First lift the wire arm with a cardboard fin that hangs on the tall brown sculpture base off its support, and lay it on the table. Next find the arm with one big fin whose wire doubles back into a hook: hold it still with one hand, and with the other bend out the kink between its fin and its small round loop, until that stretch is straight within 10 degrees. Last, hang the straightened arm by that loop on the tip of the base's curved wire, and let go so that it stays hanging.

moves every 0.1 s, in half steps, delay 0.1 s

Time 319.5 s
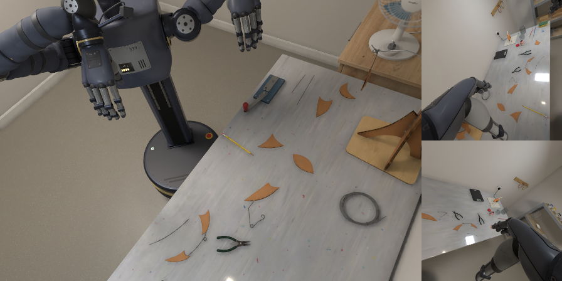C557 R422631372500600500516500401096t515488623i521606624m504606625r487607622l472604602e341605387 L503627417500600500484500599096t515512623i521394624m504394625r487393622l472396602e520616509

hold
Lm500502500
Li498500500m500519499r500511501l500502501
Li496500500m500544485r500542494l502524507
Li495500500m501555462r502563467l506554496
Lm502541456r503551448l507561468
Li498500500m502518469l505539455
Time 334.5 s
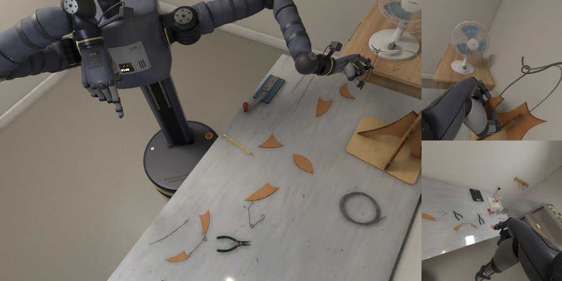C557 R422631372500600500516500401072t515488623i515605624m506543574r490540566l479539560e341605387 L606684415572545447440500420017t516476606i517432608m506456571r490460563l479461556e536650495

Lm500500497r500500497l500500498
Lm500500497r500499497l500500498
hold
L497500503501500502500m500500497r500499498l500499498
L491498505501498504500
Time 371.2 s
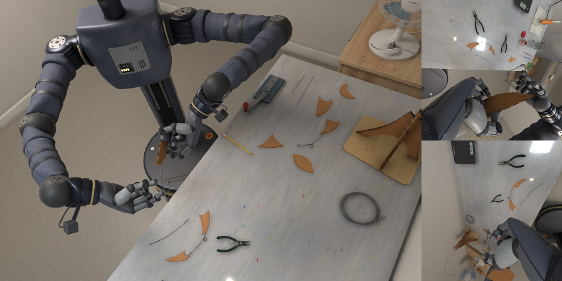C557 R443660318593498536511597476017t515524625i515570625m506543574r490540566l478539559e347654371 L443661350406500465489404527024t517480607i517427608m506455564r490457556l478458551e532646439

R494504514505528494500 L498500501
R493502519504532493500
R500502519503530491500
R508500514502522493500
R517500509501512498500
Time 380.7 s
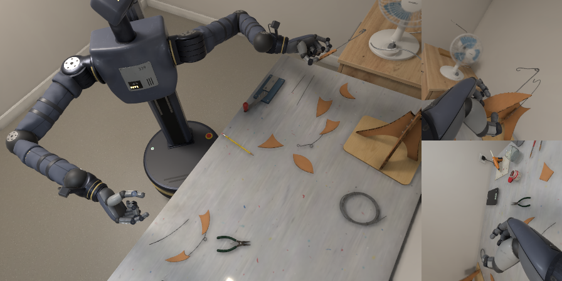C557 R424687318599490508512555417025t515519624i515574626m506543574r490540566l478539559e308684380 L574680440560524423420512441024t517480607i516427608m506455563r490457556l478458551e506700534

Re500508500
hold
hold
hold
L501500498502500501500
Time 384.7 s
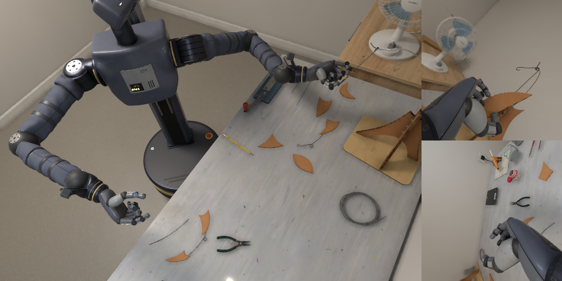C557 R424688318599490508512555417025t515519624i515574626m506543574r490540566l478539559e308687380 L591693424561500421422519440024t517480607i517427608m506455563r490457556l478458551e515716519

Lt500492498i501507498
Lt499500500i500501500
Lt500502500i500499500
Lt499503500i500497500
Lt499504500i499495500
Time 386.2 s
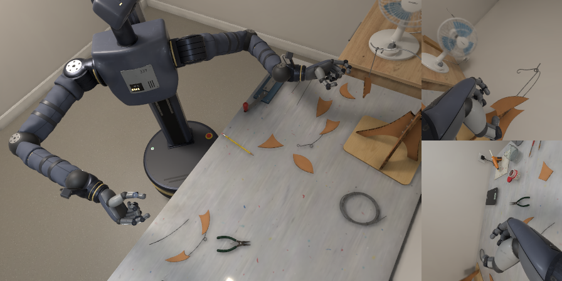C557 R425688318599490508512555417025t515519624i515574626m506543574r490540566l478539559e308687380 L590693426561501421422518440033t515487609i515419611m506457574r490459564l478461559e514716520

L454490554509500510500
L449488559509502510500r500501501
L451488559509500510500
L458490548507500510500
L471494534504500507500
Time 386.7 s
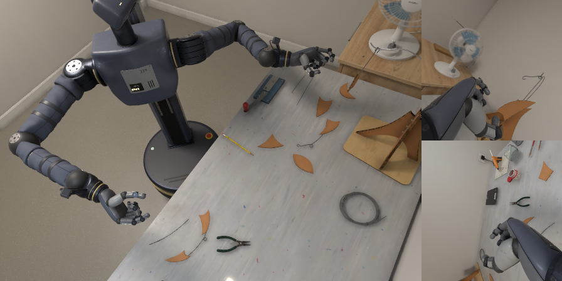C557 R424688318599490508512555417025t515519624i515574626m506543574r490540566l478539559e308687380 L577691441561513422421516441033t515487609i515419611m506457574r490460566l479461559e502712533

L483496520503500503500
R500500500
hold
hold
hold
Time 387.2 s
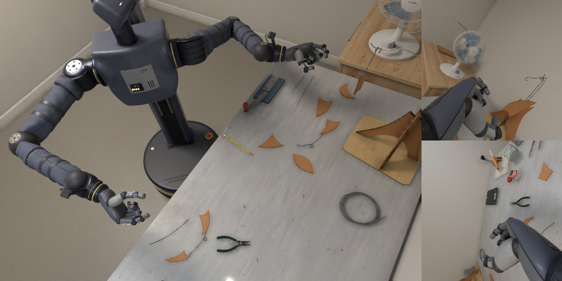C557 R424688318599490508512555417025t515519624i515574626m506543574r490540566l478539559e308687380 L574690444560516422420515442033t515487609i515419611m506457574r490460566l479461559e497709538

hold
hold
hold
hold
hold
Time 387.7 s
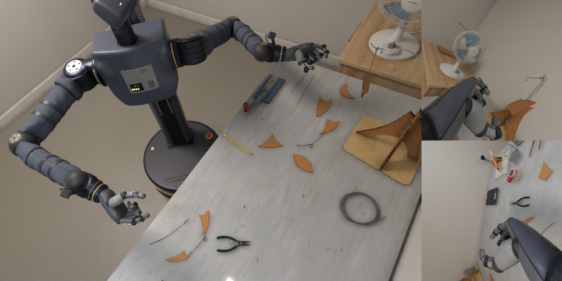C557 R424688318599490508512555417025t515519624i515574626m506543574r490540566l478539559e308687380 L574690444560516422420515442033t515487609i515419611m506457574r490460566l479461559e497709538

hold
hold
hold
hold
hold
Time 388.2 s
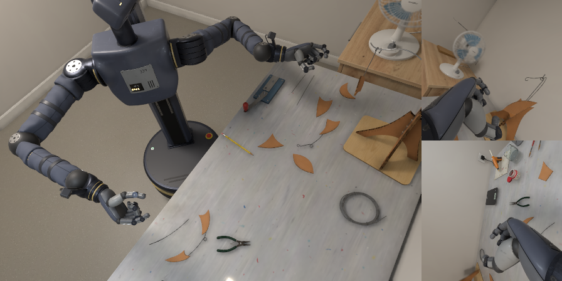C557 R424688318599490508512555417025t515519624i515574626m506543574r490540566l478539559e308687380 L574690444560516422420515442033t515487609i515419611m506457574r490460566l479461559e497709538

hold
hold
hold
hold
hold
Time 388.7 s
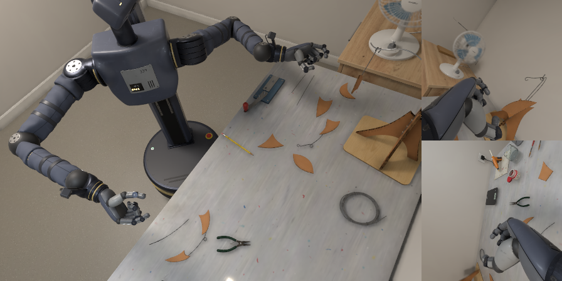C557 R424688318599490508512555417025t515519624i515574626m506543574r490540566l478539559e308687380 L574690444560516422420515442033t515487609i515419611m506457574r490460566l479461559e497709538

hold
hold
hold
hold
hold
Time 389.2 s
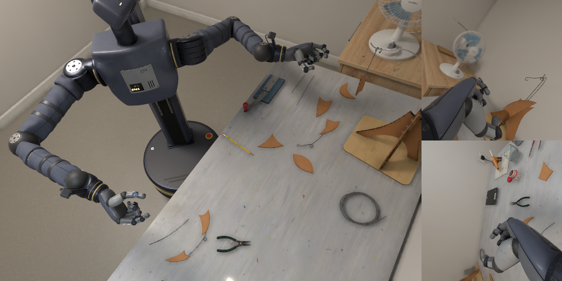C557 R424688318599490508512555417025t515519624i515574626m506543574r490540566l478539559e308687380 L574690444560516422420515442033t515487609i515419611m506457574r490460566l479461559e497709538

hold
hold
hold
hold
hold
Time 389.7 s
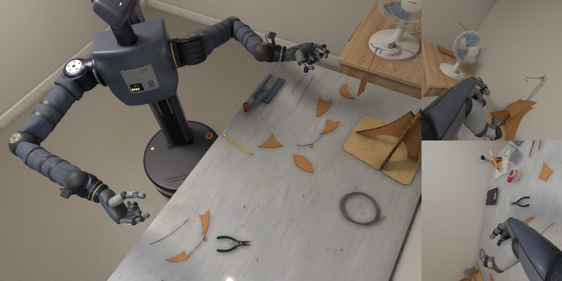C557 R424688318599490508512555417025t515519624i515574626m506543574r490540566l478539559e308687380 L574690444560516422420515442033t515487609i515419611m506457574r490460566l479461559e497709538

hold
hold
hold
hold
hold
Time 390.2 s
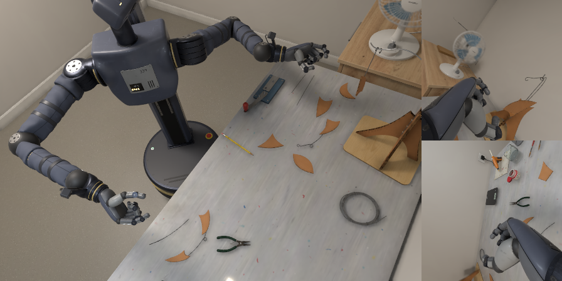C557 R424688318599490508512555417025t515519624i515574626m506543574r490540566l478539559e308687380 L574690444560516422420515442033t515487609i515419611m506457574r490460566l479461559e497709538

hold
hold
hold
hold
hold
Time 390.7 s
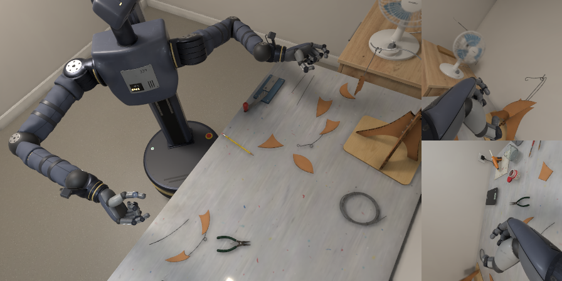C557 R424688318599490508512555417025t515519624i515574626m506543574r490540566l478539559e308687380 L574690444560516422420515442033t515487609i515419611m506457574r490460566l479461559e497709538

hold
hold
hold
hold
hold
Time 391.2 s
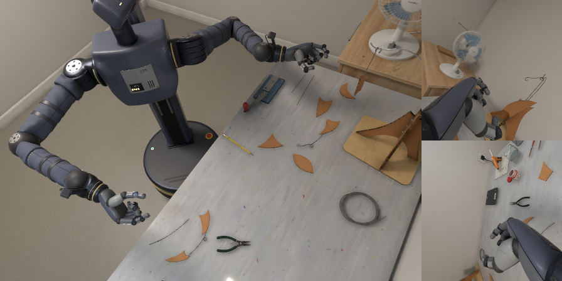C557 R424688318599490508512555417025t515519624i515574626m506543574r490540566l478539559e308687380 L574690444560516422420515442033t515487609i515419611m506457574r490460566l479461559e497709538

hold
hold
hold
hold
hold
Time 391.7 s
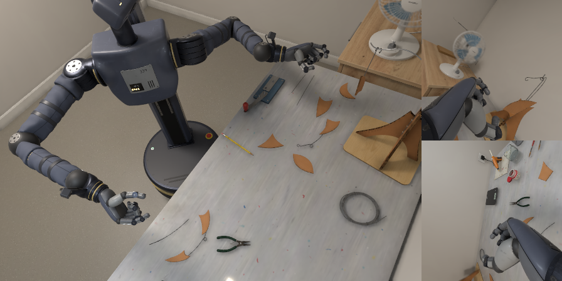C557 R424688318599490508512555417025t515519624i515574626m506543574r490540566l478539559e308687380 L574690444560516422420515442033t515487609i515419611m506457574r490460566l479461559e497709538

done
